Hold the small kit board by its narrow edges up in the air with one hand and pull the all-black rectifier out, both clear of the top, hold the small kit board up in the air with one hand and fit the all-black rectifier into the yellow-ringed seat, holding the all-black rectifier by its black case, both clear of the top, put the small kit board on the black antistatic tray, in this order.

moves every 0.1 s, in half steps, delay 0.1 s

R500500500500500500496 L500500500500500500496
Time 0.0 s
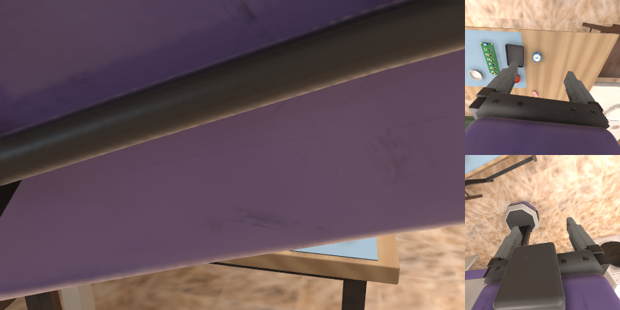C521 R529517342500600500592500461094e532490262 L450541426500600500408500539094e389466372

R501506506
R502516515500498500495 L500502500497498499496
R504538535 L500504500494494497500
R507560556500496500496 L503506501490492494496
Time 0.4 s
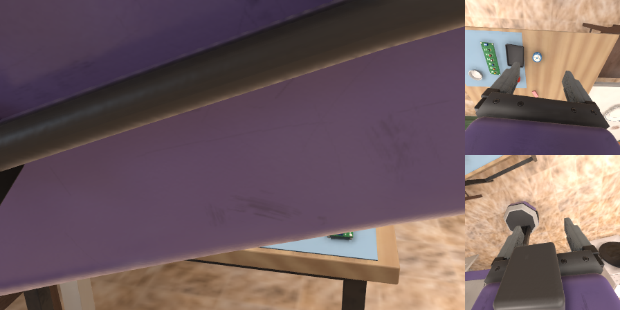C521 R529520344500600500593500462085e532489264 L450541426501600499407501538086e389467373

R510578573500494500500 L503506501489490493500
R513588581500494500496 L503506501487490494496
R513590585502494499500 L503506501487488494500
R513592585503494501495 L503506501487488494496
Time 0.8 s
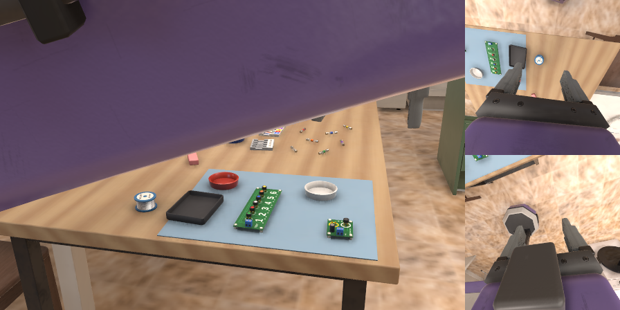C521 R531535358500600499594499465077e532487275 L451542426505600491405507531078e388469375

R513592585503494501500 L503506501486488492500
R513592585503494501496 L502508499486488492496
R513592585502494499500 L503506501486488492500
R513592585502494499496 L503508501487488494496
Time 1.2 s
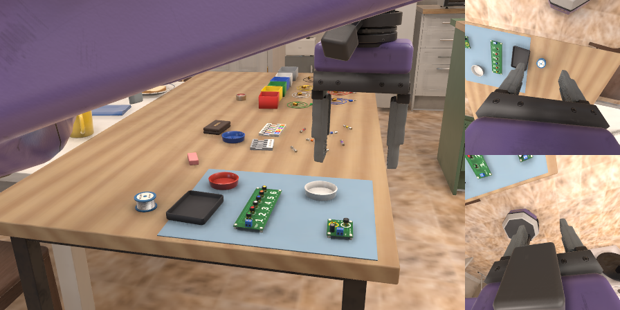C521 R534552373500600499595500469068e531488290 L451544426510598483404514523070e386472378

R513592585502494499500 L504506500487488494500
R515590584503492498500 L504506500487488494496
R514588582503492498500 L504506500486488492500
R513584581503494501500 L503506501486488492500
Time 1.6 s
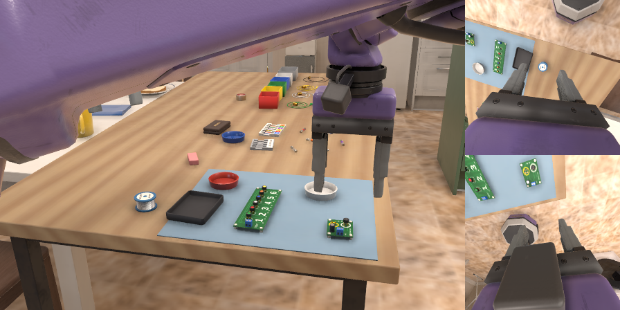C521 R537570390500600499596500474064e527494307 L452545426517596476403520513062e385476381

R511578575503494501500 L502506499486488492500
R511572566 L503504501487488494500
R508558553503496498500 L503504501490490494500
R506540538 L502504499492494495497
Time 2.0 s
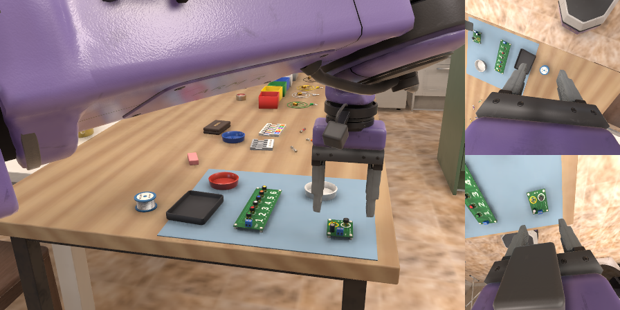C521 R539582401499600499597501476064e519504322 L453546426522593470403525505062e384478383

R504522523 L502502499496496498497
L501500497497498499500
hold
hold
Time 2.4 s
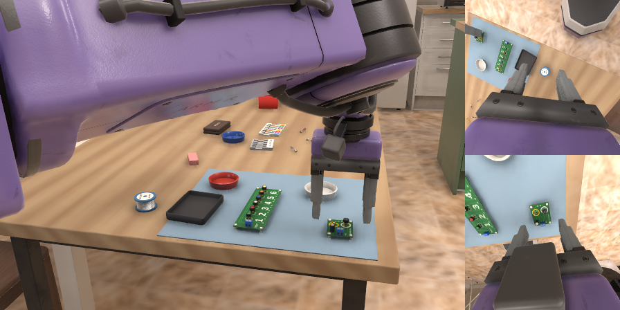C521 R539584403500600500597500476064e516506326 L453546426523592469403525503059e384479383

hold
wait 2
R500504500500498500500
R500510500500498500492
R497522499
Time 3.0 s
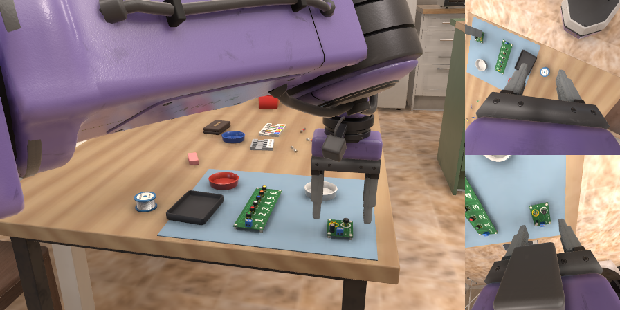C521 R539585403500600500597500477062e516507326 L453546426523592469403525503059e384479383

R497530499500500500490
R497532499
R500528500
R500522500
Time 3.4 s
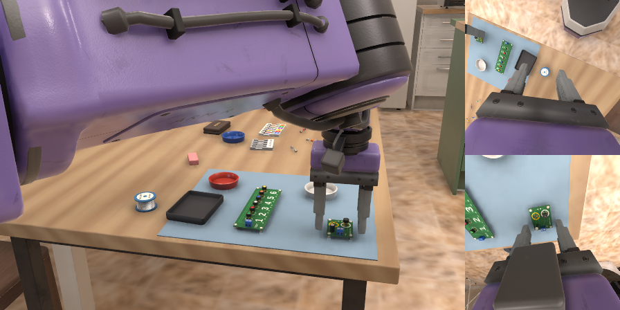C521 R539591403500600500597500477052e515510327 L453546426523592469403525503059e384479383

R500516500
hold
hold
hold
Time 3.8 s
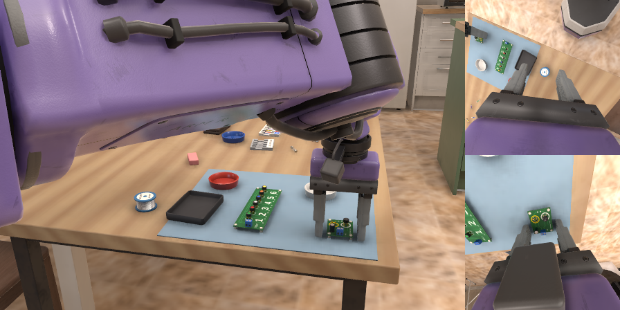C521 R539592403500600500597500477052e514511327 L453546426523592469403525503059e384479383

R500500500500500500474
hold
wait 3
R499500498
hold
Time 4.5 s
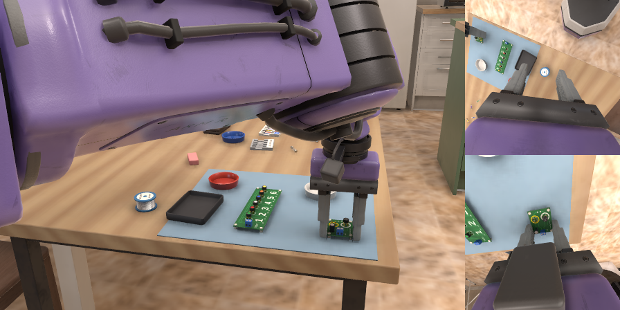C521 R539592403500600500597500477039e514511327 L453546426523592469403525503059e384479383

hold
hold
R500492500500496500500 L501500502496496498497
R500480500500492500500 L503502501492492495495
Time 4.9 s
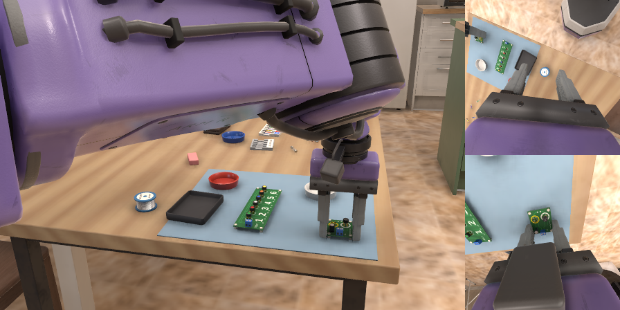C521 R539592403500600500597500477039e514511327 L453546426523592469403525503057e384479383

R495464503500486500500 L504506502483486491500
R487456505500478500500 L505510501477480488497
R472458512500470500500 L506512503470474485500
R459466517500462500500 L509512504469472483497
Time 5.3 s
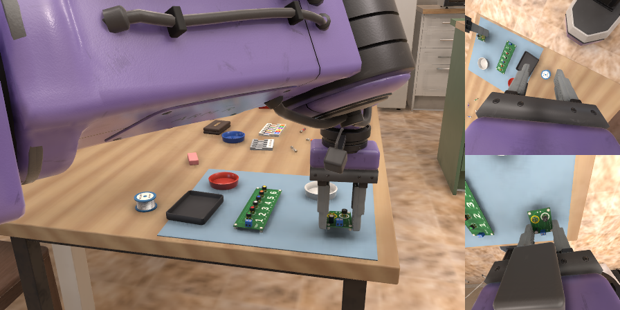C521 R537585404500600501599500490039e515507326 L454547426533586460406531488051e382484386

R448474521498458501500 L509512504468470482500
R444478523498456501500 L509512504468472482497
R441480526500454500500 L510512506468472482500
R441480526500454500500 L510510506468472482497
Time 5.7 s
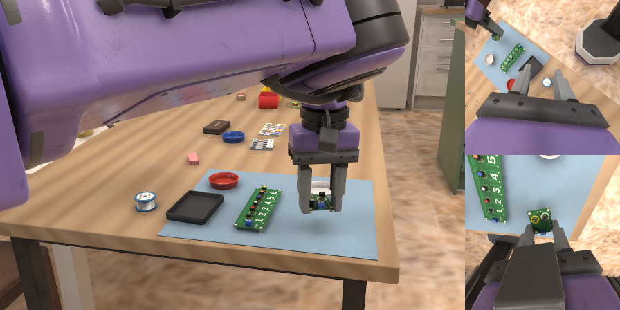C521 R527581408500600500599500517039e513504328 L456550427550572452414536465045e378490390

R441480526500454500500 L510510506469470483500
R442482525500454500500 L509510507468470484500
R441482523500454500500 L510510508467472483500
R442482525500456500500 L508510509468472482494
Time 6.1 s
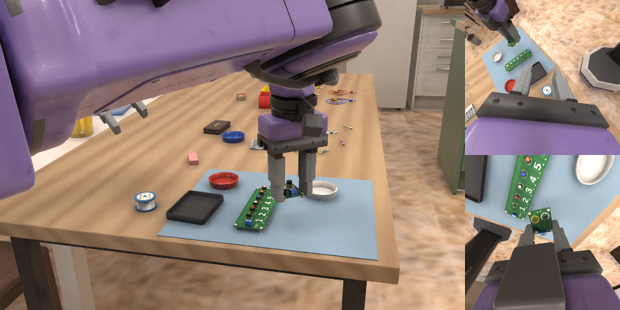C521 R517578413500600500589500545039e509502332 L458552428565556449426535443042e373496393

R441480526500456500500 L510510508468472482500
R442480525501456502500 L508508509469470483500
R442480525501454502500 L508510509468470484500
R442480525501454502500 L509508511469472483494
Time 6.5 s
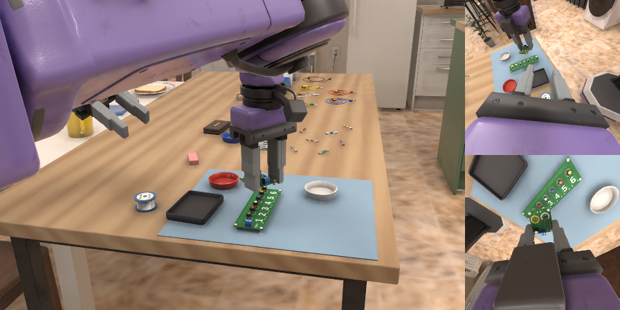C521 R506574418500600500573500568039e505501336 L459553430579539453441528425036e368500395

R442482525500454500500 L509510511468472482500
R442482525500454500500 L507510512468472482500
R441482526500454500500 L504512511467470483500
R441480526502456499500 L505510513469470483496
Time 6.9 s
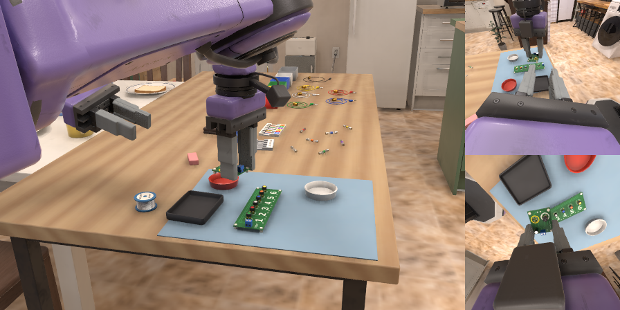C521 R496571422500600500551501586039e498500340 L461555432590521462458517411030e363505396

R442482525502456499500 L507510512469472483500
R448482521500460500500 L512510512472474484500
R459486517500468500500 L524512505477480488500
R472490512500478500500 L539514500483484491500
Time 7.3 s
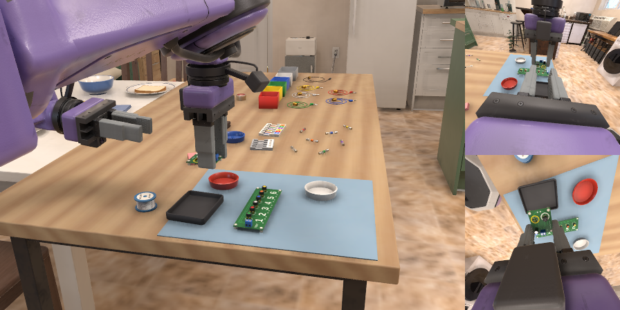C521 R487568426500600500530500595039e490500344 L462557434596508473473505404026e360510396

R485496506500488500500 L553516492
L560516488
L551512488
L537508492
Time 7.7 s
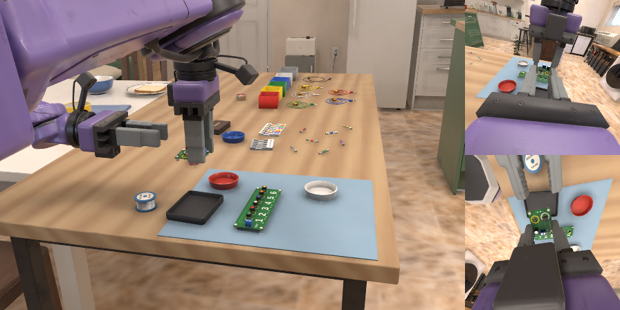C521 R485567427500600500523500597039e488500344 L473560432597504477477500403026e367515394

L519504496
hold
hold
hold
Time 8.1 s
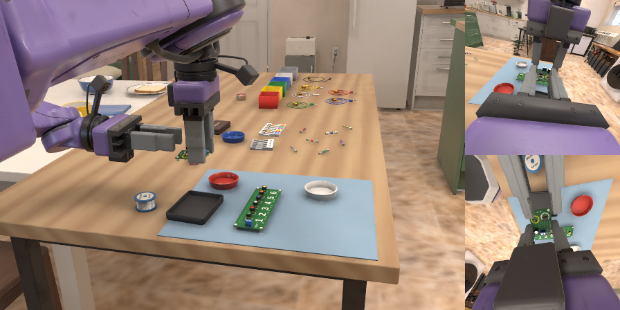C521 R485567427500600500523500597039e488500344 L475560432597504478478500403026e369516393

L503500498500500500495
L508500498500500500491
L519502496
L523502496
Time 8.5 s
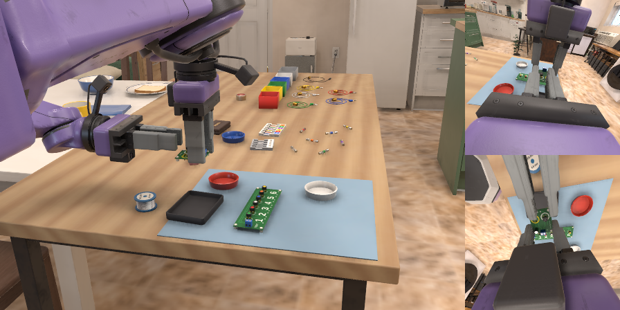C521 R485567427500600500523500597039e488500344 L476560432597504478478500403017e371517393

L526504494
L520504495
L514504496
L506504499
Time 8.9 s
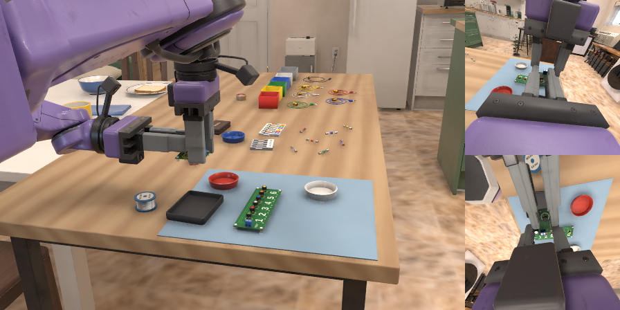C521 R485567427500600500523500597039e488500344 L480561431597504478477500403017e374519391

hold
hold
hold
L500500500500500500483
hold
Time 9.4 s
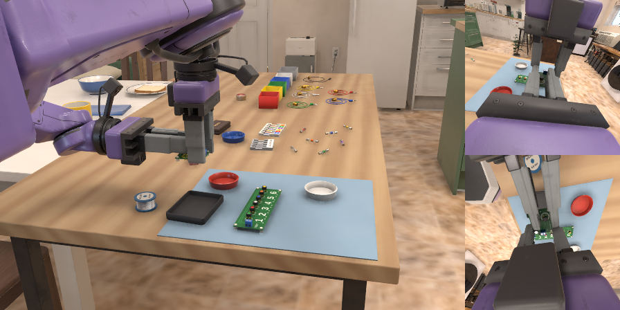C521 R485567427500600500523500597039e488500344 L480562431597504478478500403017e375519391

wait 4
L500498500
L500496500
L500492500
L500488500
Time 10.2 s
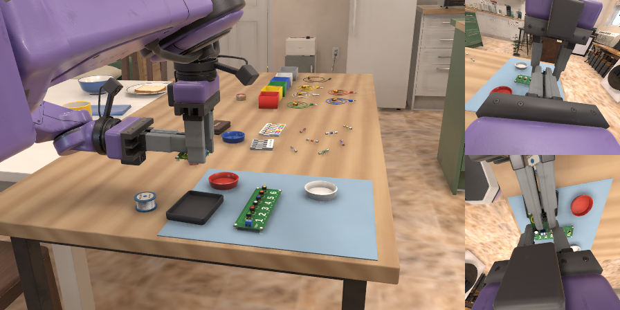C521 R485567427500600500523500597039e488500344 L480561431597504478478500403008e375519391

L500484500
L499482498
L500482496
L498488489
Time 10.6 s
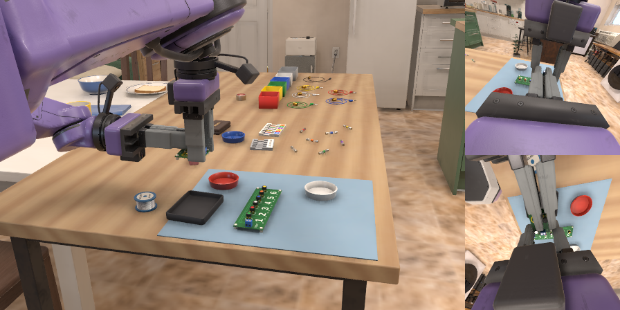C521 R485567427500600500523500597039e488500344 L480559431597504478478500403008e373517392

L499494482
L497498476
L497504479
L497506483
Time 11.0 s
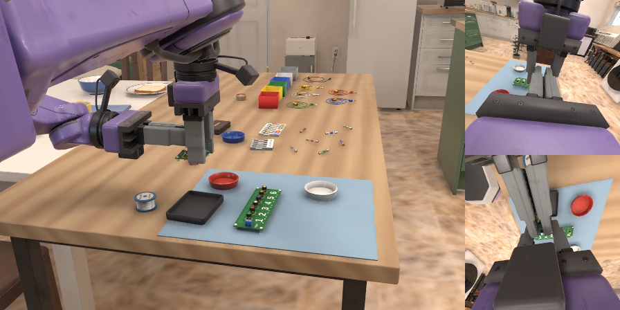C521 R485567427500600500523500597039e488500344 L480558428597504478478500403008e370514393

L499506491
L500506496
hold
hold
